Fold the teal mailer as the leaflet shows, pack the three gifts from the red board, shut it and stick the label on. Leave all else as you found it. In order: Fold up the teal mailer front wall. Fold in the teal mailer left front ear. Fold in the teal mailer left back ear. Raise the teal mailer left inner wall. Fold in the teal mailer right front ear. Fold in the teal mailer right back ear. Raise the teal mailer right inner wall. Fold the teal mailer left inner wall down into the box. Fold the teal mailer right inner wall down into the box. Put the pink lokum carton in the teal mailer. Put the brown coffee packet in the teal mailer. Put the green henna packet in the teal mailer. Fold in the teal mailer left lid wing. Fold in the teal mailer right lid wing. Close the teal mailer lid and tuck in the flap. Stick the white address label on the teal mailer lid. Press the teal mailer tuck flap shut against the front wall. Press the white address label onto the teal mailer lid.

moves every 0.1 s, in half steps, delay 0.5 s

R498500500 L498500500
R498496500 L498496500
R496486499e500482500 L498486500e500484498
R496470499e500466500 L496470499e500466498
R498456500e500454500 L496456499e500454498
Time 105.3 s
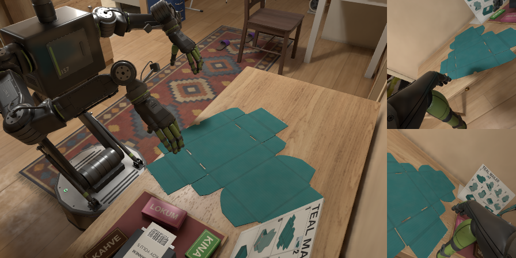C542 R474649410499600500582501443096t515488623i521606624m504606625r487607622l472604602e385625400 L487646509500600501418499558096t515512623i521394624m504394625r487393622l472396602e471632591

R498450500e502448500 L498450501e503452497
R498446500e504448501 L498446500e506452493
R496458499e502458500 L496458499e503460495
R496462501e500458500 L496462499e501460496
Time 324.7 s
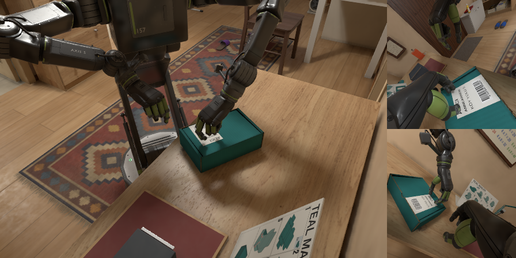C542 R469650433521596485578474443016t515525625i515569626m507543574r490540566l478539559e370577440 L509663430500600500586500551036t515478624i523428626m506428625r490460566l478461560e560573500

L510506502
L516506504
L516506504t499501500
L512508503
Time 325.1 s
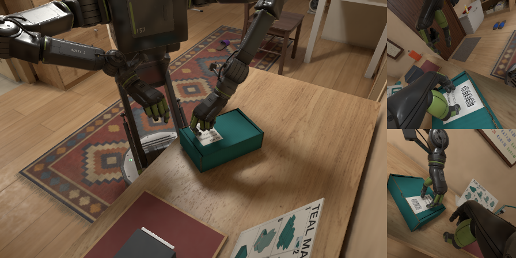C542 R469649433521596485577474443016t515525625i515569626m507543574r490540566l478539559e370577440 L505666438500600500586500551036t515478624i523428626m506428625r490460566l478461560e560571501

Li500501499
Lt499502500i500502499
hold
hold
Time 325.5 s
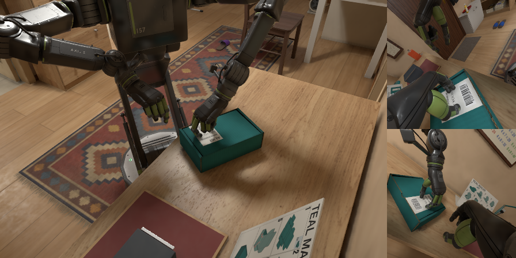C542 R468650433521596485577474443016t515525625i515569626m507543574r490540566l478539559e370577440 L506667438500600500586500551036t516478624i523427626m506428625r490460566l478461560e561572501

L503510505i500499501m500500501
L503512505
Lt498503500
L503510505t498503501
L503498505
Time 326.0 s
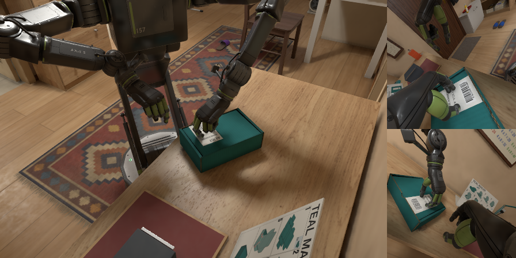C542 R469650433521596485577474443016t515525625i515569626m507543574r490540566l478539559e370577440 L507667437500600499586500551035t516478624i524428625m506428625r490460566l478461560e561573501

L504484501
L505482481t499500500
L506490462500502500500t501498500
L506512462
L505528474
L503524488
Lt499498499m500499500
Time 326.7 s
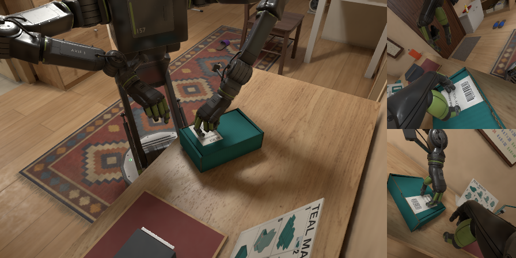C542 R469650433521597485578474443016t515525625i515569626m507543574r490540566l478539559e370577440 L508665437500600500586500551039t514481625i524428626m506427626r490460566l478461560e561572502

hold
L501512502t497497499
L501498502
L500486508t497497500m500498501
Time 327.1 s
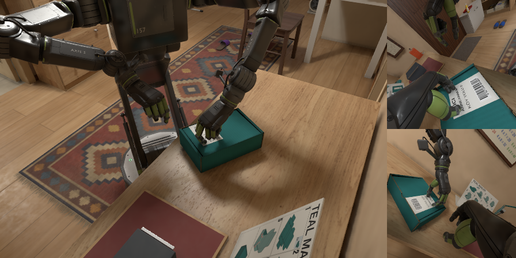C542 R469649433521596485578474443016t515525625i515569626m507543574r490540566l478539559e370577440 L510667429500600500586500550038t517481625i524428626m506429625r490460566l478461560e560577499

L489484526t499499500
L478490544
L472496553t501501500m500501500
L472498553
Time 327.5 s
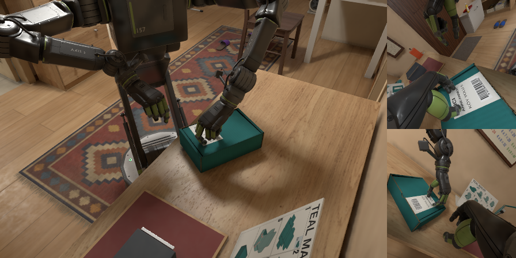C542 R469650433521596485577474443016t515525625i515569626m507543574r490540566l478539559e370577440 L510667429500600500587500550036t516479624i524428626m506429625r490460566l478461560e559577498

L474500551
L475504549
L477518540
L482530529
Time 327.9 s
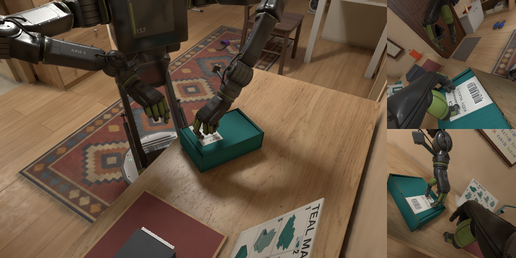C542 R469650433521596485578474443016t515525625i515569626m507543574r490540566l478539559e370577440 L507665434500600500587500550036t514478624i524427626m506427626r490460566l478461560e560573500

L489524518
Lm500499500
hold
L500508508
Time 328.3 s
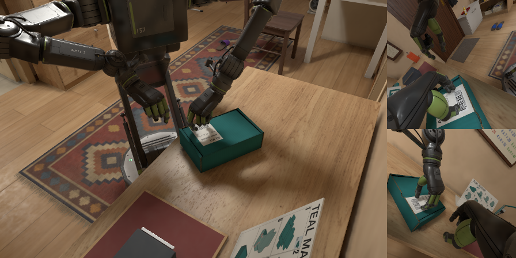C542 R469650433521596485577474443016t515525625i515569626m507543574r490540566l478539559e370577440 L502665444500600500586500550036t515479624i524427626m506428626r490460566l478461560e559566501

L498496508i501500500m500498501
L499482506t501495501i501507500m500505501
L504480493t501495499i500503499m500502499
L511490482t502482496i499510498m500509497r500500498l501500498
L514498479t500496500i500505500m500505500r501500500l501500500
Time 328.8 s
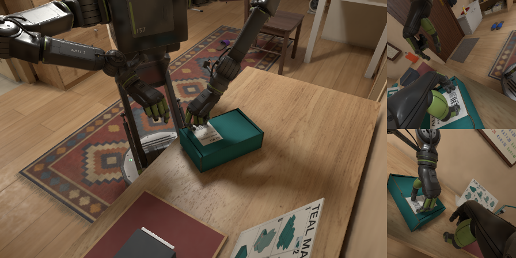C542 R469650433521596485577474443016t515525625i515569626m507543574r490540566l478539559e370577440 L500667446500600499586500550036t514479624i523428626m506429625r490460566l478461560e558566500

L512500476i500503501m500503501r500500501
L512504478t499503502i500502501m500502501r500500501l500500501
L511508480t500499500
L505518489t501484495i499509497m500508497r500500498l500500498
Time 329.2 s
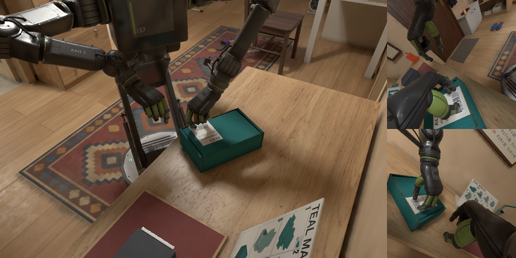C542 R469650433521596485578474443016t515525625i515569626m507543574r490540566l478539559e370577440 L501665445500600500586500550028t515474624i524432625m506431625r490460566l478461560e558565501

L500524498t500498500i500501500m500502500r500500499l501500500
L499518504t500493498i500504499m500503499r500500499l500500499
Lt499508503i501495502m500497502r500500501l500500501
L501510504t500498500i500499500m500501500r500500499l500500499
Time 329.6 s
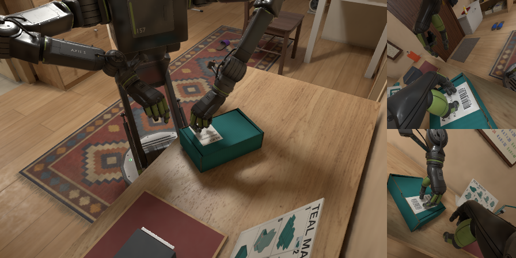C542 R469650433521596485578474443016t515525625i515569626m507543574r490540566l478539559e370577440 L504665439500600500587500550019t515470624i524437626m506436625r490460566l479461560e559568501

Lt501491497i499503499m500505499r500500497l501500498
Lt500493498i500502499m500504499
Lt500498499i500501500m500501500r500500497l501499497
Lt499512503i501494502m500494502r500500502l500500502
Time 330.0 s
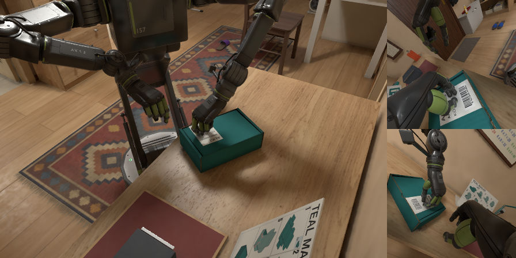C542 R469649433521596485577474443016t515525625i515569626m507543574r490540566l478539559e370577440 L505668438500600500586500550004t516461622i523443624m506441623r490460565l479461559e560572500

Li501492503m500493503r500499503l500500502
R499502504t500495500i500505500 L502502507t499515503i501486503m500487503
R489498501t500489500i500510500 L506468510t499528502i501476502m500474502r500500502l500500502
R478496496t500490500e482504508 L513432514t499529501i501476501m500473501
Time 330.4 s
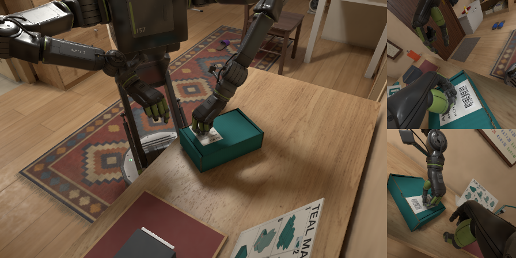C542 R469650433521596485577474443016t515525625i515569626m507543574r490540566l478539559e370577440 L504668438500600500586500550000t516456621i523444623m506445623r490460563l479461557e560572500

R470492496e472510511 L537424526t500515500i500486499m500486499l500500501e529480540
R468492498e474506512 L559446544499496498500t500502500i500497500m500499500e543498557
R472492497e481500512 L577470553500492500500t500496500i500502500m500505500e553524567
R474494495500500502500e481504512 L585486555500488500500i500503500e557546575
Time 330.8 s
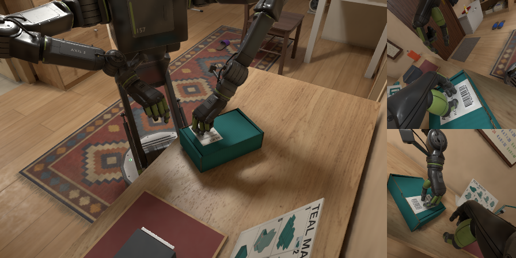C542 R468650433521596485578474443020t515523625i515571626m507543574r490540566l478539559e370577440 L505667438500600500587500550018t515469624i524436626m506436625r490459565l479461558e560572500

R474494495e480510513 L587494555500486500500e556560580
R474496495 L587494555500486498500e545558582
R482498499 L585492555502486499500e533550574
L585492557502488500500e523546570
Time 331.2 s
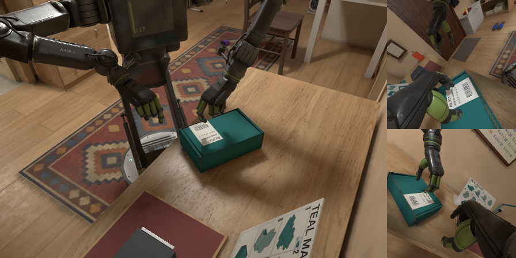C542 R462647431522596485577474443032t515514625i515579626m507543574r490540566l478539559e362579443 L514653444500600499585500552055t515488624i524418626m506417625r490460566l479461560e566564511

L585492555500488500500e515534564
R500504502 L587494555500486498500
L583492554500486498500
L583492554500486500500
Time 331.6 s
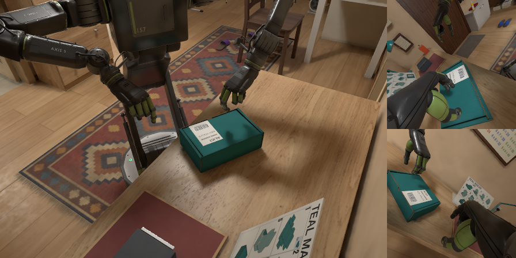C542 R457646430521597485578474443032t515514625i515579626m507543574r490540566l478539559e354580448 L533651455500600499580500560051t515486624i524421625m506420625r490460566l479461560e578571533

L583492554500488500500
L577492553502488499500
L547494535
L514498512500498500500
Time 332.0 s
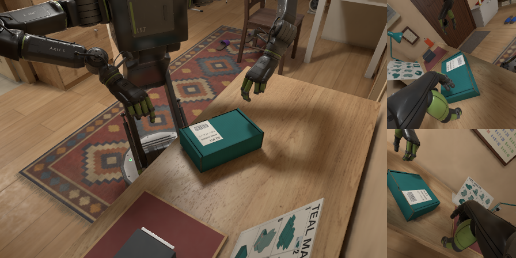C542 R457646430521597485578474443032t515514625i515579626m507543574r490540566l478539559e353580449 L552650467500600500574500568051t515486624i524421625m506420625r490460566l479461560e582579553

hold
hold
hold
hold
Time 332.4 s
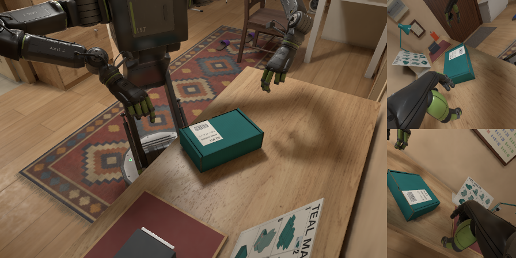C542 R457646430521597485578474443032t515514625i515579626m507543574r490540566l478539559e353580449 L569648477500600500567500574051t515486624i524421625m506420625r490460566l479461560e581584569

R497502503 L495498505
R496502501
hold
hold
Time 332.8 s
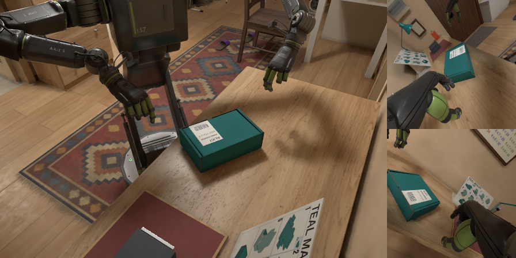C542 R457646430521597485578474443032t515514625i515579626m507543574r490540566l478539559e354580449 L570648477500600500567500574051t515486624i524421625m506420625r490460566l479461560e581584571

hold
hold
hold
hold
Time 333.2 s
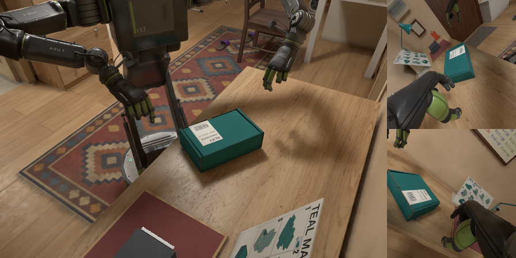C542 R457646429521597485578474443032t515514625i515579626m507543574r490540566l478539559e353580449 L569648478500600500567500574051t515486624i524421625m506420625r490460566l479461560e581584571

hold
hold
hold
hold
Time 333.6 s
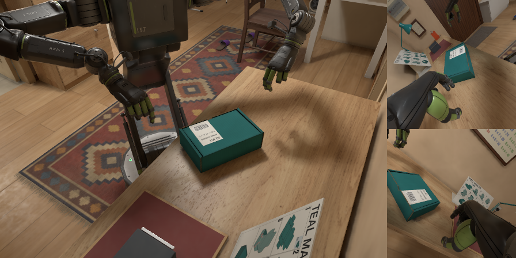C542 R457646429521597485578474443032t515514625i515579626m507543574r490540566l478539559e353580449 L569648478500600500567500574051t515486624i524421625m506420625r490460566l479461560e581584571

hold
hold
hold
hold
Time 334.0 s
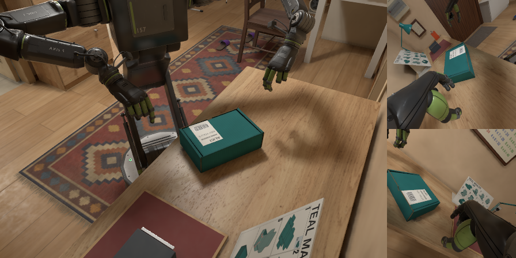C542 R457646429521597485578474443032t515514625i515579626m507543574r490540566l478539559e353580449 L569648478500600500567500574051t515486624i524421625m506420625r490460566l479461560e581584571

done
